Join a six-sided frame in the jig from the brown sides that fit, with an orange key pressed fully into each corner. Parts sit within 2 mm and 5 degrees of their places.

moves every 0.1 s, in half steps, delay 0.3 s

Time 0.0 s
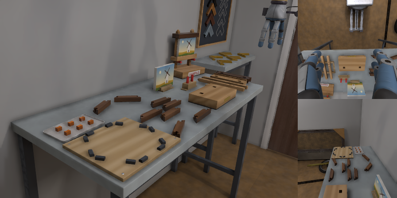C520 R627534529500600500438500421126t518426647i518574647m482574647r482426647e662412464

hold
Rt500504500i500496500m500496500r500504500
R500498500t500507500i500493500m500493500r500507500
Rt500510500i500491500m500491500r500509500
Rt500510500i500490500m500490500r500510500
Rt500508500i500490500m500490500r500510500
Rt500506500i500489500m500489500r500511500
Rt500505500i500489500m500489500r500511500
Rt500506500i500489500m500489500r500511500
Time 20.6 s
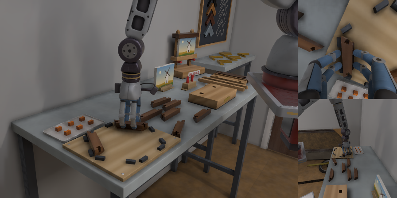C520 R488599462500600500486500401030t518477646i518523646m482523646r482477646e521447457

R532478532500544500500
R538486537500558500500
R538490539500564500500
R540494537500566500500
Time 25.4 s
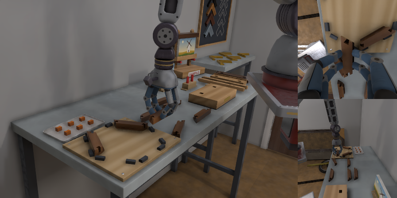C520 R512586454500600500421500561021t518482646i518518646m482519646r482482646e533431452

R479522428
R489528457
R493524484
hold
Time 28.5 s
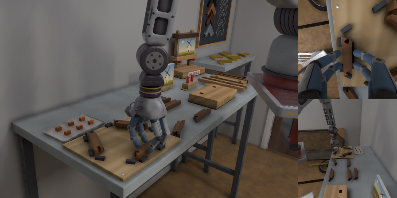C520 R502597424500600499422501563031t518476646i518523646m482524646r482476646e525443429

R551486575500478500500
R562492588500474500500
R566498596502470500500
R568502599502470500500
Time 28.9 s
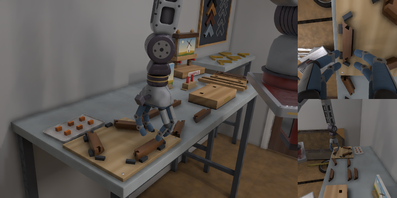C520 R509591433500600499417501556034t518475646i518525646m482525646r482475646e529437435

R564506592500470500500
R557512580500476500500
R544518563500482500500
R527522540502490500500
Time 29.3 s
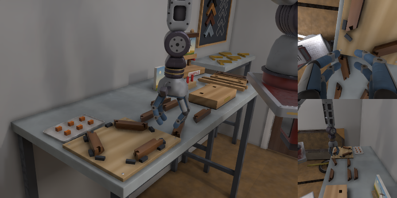C520 R522591453500600500408500539034t518475646i518525646m482525646r482475646e530434450

R513524519
R504516506500498500500
hold
hold
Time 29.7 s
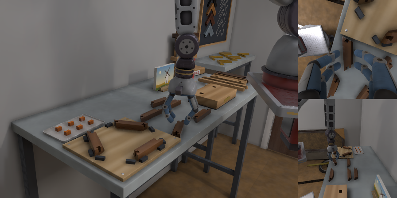C520 R531595464500600500404500528034t518475646i518525646m482525646r482475646e529437464

hold
hold
R500512500
R500524498t500501500i500499500m500499500r500501500
R498528498t500504500i500496500m500495500r500504500
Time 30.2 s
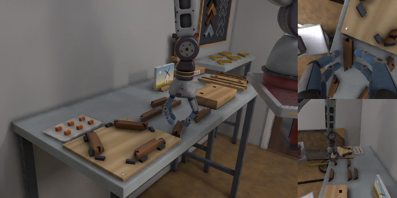C520 R531596465500600500404500527034t518475646i518525646m482525646r482475646e528439465

R500524500
R500514500t500504500i500496500m500495500r500504500
Rt500504500i500496500m500495500r500504500
R500500500t500504500i500496500m500495500r500504500
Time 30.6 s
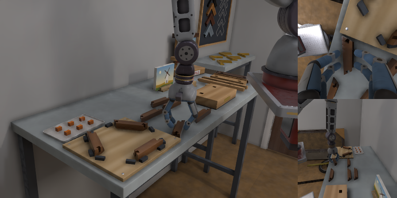C520 R531600464500600500404500527032t518477646i518524646m482524646r482476646e525443465

Rt500499500i500499500m500501500r500499500
R500496500t500504499i500493498m500493498r500507498
R500480500t500509497i500486495m500485495r500515495
R498462498500498500500t500514494i500481492m500480491r500520492
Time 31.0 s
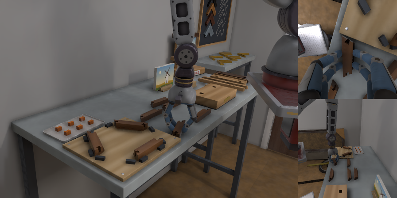C520 R531602464500600500404500527024t518481646i518520647m482519647r482480647e524445466

R492452493500488500500t500513495m500481492
R485452489500478498500
R471460480500468498500
R456472469500462500500
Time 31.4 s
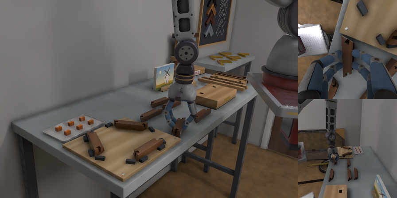C520 R531598464500600500404500527021t518482646i518519646m482518646r482481646e526441465

R441484458500452500500
R431492451500446500500
R425502447500444500500
R427508447498448500500
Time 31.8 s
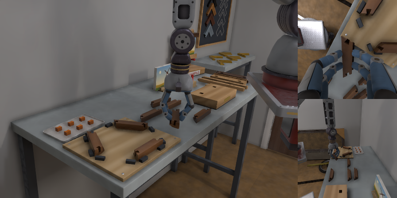C520 R525590460500600500400500506021t518482646i518518646m482518646r482481646e532432459

R448516461498464500500
R471518478500484500500
R488514493500496500500
hold
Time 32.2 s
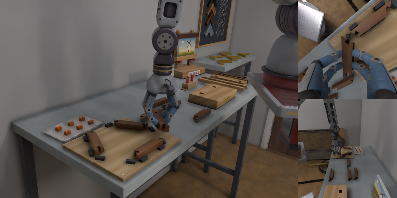C520 R510589450501600500405501468021t518482646i518518646m482518646r482481646e530434449

R500500500500500502500
hold
hold
R500512502
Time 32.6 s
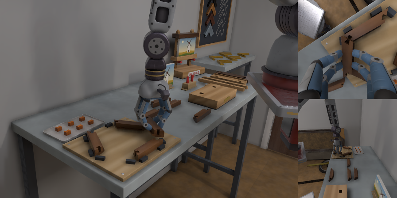C520 R506592447501600500408501461021t518482646i518518646m482518646r482481646e527437447

R500524502498502498500
R498528500
R498522500
R498518498
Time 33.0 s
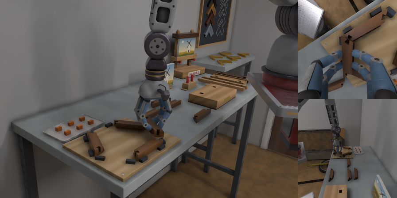C520 R506593447500600500408500461021t518482646i518518646m482518646r482481646e527438447

R500516500
hold
R500504500
hold
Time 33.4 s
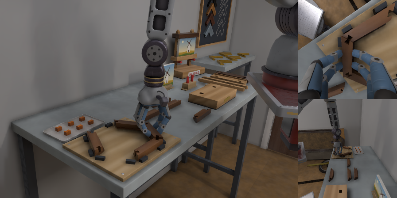C520 R506598447501600499408501462021t518482646i518518646m482518646r482481646e524442447

hold
R500500500t500510497i500487496m500486495r500514495
R500498500t500503499i500495499m500495499r500505499
Rt500499500i500501500m500501500r500499500
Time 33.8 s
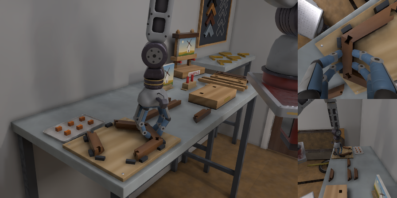C520 R506599447501600499408501462021t518482646i518518646m482518646r482481646e523443447

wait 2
Rt500499500i500500499m500500499r500499500
Rt500497500i500502500m500502500r500498500
Rr500498500
R500498500t500499500r500499500
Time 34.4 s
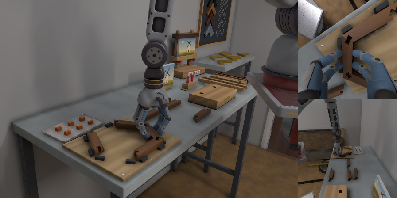C520 R506599447501600499408501462024t518480646i518520646m482520646r482479646e523443447

R500484502t500498500i500503500m500504500r500498500
R502468506t500498500m500504500r500498500
R508460525500506500500t500498500i500503500r500498500
R515464547500514500500
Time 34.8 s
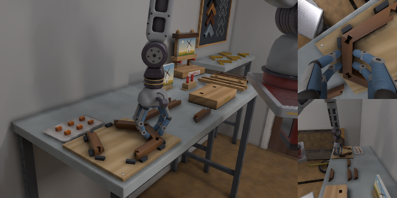C520 R506599447501600499408501462029t518477646i518522646m482521646r482477646e523443447

R523472576500528500500t500499500m500501500r500499500
R530482596502542500500
R533492612502550500500
R537498617500552500500
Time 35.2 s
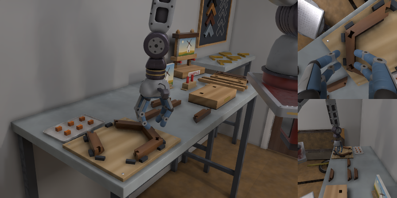C520 R507592452501600499406501466034t518475646i518525646m482525646r482475646e528437451

R537500617500552500500
R537500617502552500500
R535500616502550500500
R537500617502550500500
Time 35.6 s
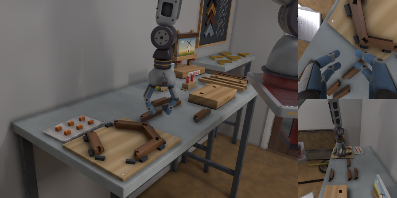C520 R514589474500600499400500498035t518475646i518525646m482525646r482475646e533434469

R535502616502552500500
R535508612502550500500
R530516600500540500500
R527524580500528500500
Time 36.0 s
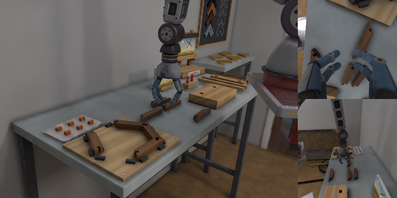C520 R522589498500600499406500534035t518474646i518525646m482525646r482475646e540434487

R517530549502516500500
R506530524
R501520508
R500508502500500500500
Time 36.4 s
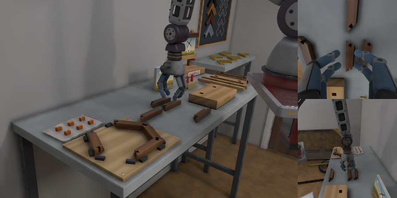C520 R529592519500600499420500560035t518474646i518525646m482525646r482475646e547438502

hold
hold
R500510500
R500520500t500501500i500499500m500499500r500501500
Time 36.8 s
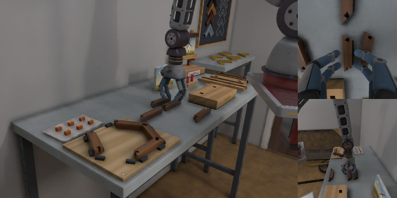C520 R530596522500600500422500563035t518474646i518525646m482525646r482475646e546442506

R498526500t500505500i500496500m500495500r500505500
R500524498
R500516500t500505500i500496500m500495500r500505500
R500506500t500504500i500496500m500495500r500505500
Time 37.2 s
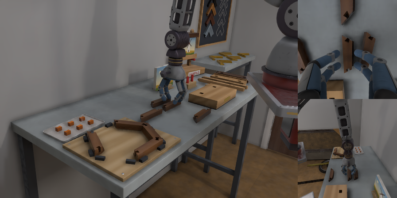C520 R530598522500600500422500563034t518475646i518525646m482525646r482475646e545443507

Rt500504500i500496500m500495500r500505500
Rt500501500i500500501m500499500r500501500
R500498500t500505498i500493498m500492497r500508497
R500482500t500510496i500485494m500484494r500516494
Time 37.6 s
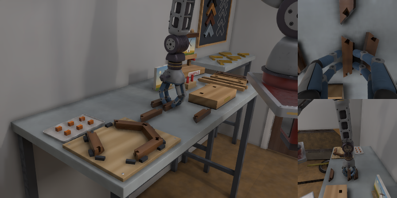C520 R530602522500600500422500562024t518480647i518521646m482520647r482480647e544446508

R498462496500502498500t500513495i500480492m500479492r500520492
R493442484500504500500m500480492
R486434469500508500500i500482493m500481492
R476442444500516500500
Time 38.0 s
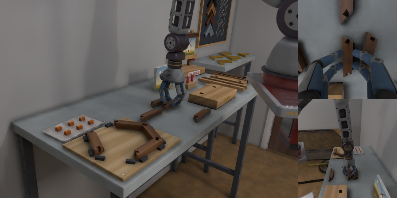C520 R530599522500600500422500563021t518482646i518519646m482519646r482482646e544445508

R463458417500524500500
R454476399500530500500
R451488391500532500500
R451498387498532500500
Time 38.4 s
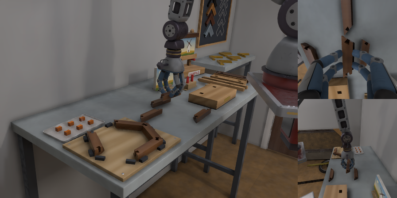C520 R526587513500600500428500569021t518482646i518519646m482518646r482482646e547435498

R449498384498534500500
R449500386500534500500
R449500384500534500500
R449500384498534500500
